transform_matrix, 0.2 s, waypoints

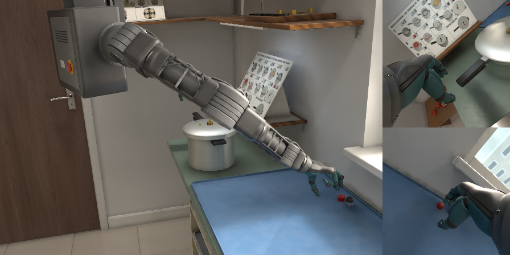R 606 -501 54, 26 -13 -96, 87 -41 29, 52, tips 15 13 125, 24 80 125, 6 81 125, -10 41 66. L 565 324 245, 1 0 -100, -87 49 -1, 60, tips 15 -9 124, 21 -84 125, 4 -84 125, -12 -85 122. Base. Camera -391 -1279 687, 49 82 -31, 85 -53 -6
right matrix: 0.424 0.866 0.265 0.606 0.906 -0.405 -0.126 -0.501 -0.002 0.293 -0.956 0.054; gripper: 0.052; thumb: 0.015 0.013 0.125; index: 0.024 0.080 0.125; middle: 0.006 0.081 0.125; ring: -0.010 0.041 0.066
left matrix: -0.494 -0.869 0.009 0.565 -0.869 0.494 0.002 0.324 -0.006 -0.007 -1.000 0.245; gripper: 0.060; thumb: 0.015 -0.009 0.124; index: 0.021 -0.084 0.125; middle: 0.004 -0.084 0.125; ring: -0.012 -0.085 0.122
base: 0.000 0.000 0.000

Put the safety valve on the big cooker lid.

right matrix: 0.432 0.860 0.272 0.631 0.902 -0.411 -0.133 -0.514 -0.003 0.303 -0.953 0.048; thumb: 0.015 0.013 0.124
left matrix: -0.495 -0.869 0.009 0.565 -0.869 0.495 0.002 0.324 -0.006 -0.007 -1.000 0.245; index: 0.021 -0.085 0.125; ring: -0.012 -0.085 0.121
